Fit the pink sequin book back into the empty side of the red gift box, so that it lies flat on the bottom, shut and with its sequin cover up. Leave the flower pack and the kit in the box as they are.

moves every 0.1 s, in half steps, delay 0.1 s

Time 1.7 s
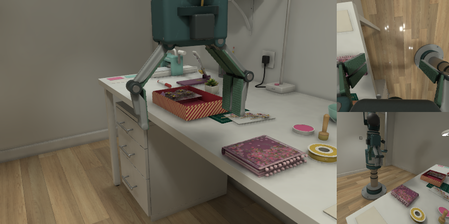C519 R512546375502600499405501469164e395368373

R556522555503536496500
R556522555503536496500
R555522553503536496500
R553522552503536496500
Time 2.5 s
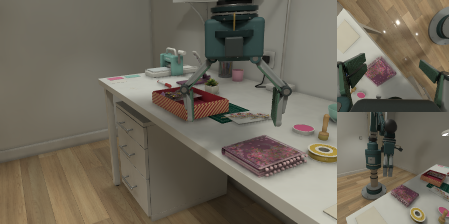C519 R537558400502600498405502531164e415382384

R548526546501536496500
R546526545501536496500
R545528547501536496500
R544530543501536496500
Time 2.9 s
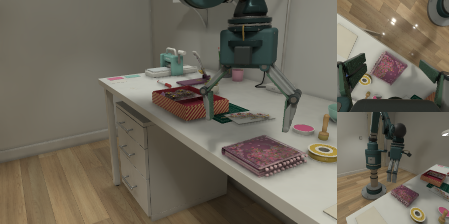C519 R547564410502600496418504557164e424391390

R542530541503536496500
R540532540503536496500
R537532538500534498500
R535532536500534498500
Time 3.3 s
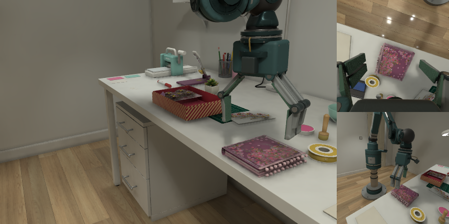C519 R555570418502600496434504575164e432400395

R528528528501530496500
R519524519501522496500
R510514512500514498500
R507508505
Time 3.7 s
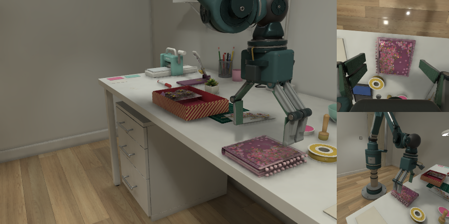C519 R560575423502600495450505586164e436406398

R504502503500502498500
hold
hold
hold
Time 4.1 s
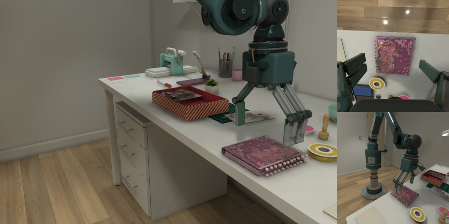C519 R560576423503600495450506587164e436406398

R500504500
R502518500502502500500
R504536501
R506548499500502500500
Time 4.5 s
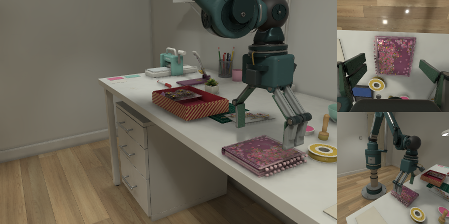C519 R560581423503600496451505587164e438409399

R504552501
R502542500500502500500
R502530500
R500516500
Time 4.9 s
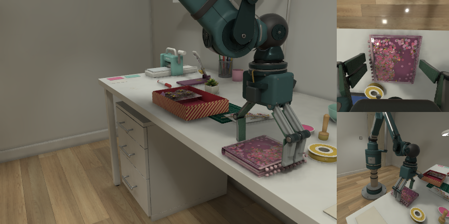C519 R561589423503600496452505588164e442415399

R500508500
hold
hold
hold
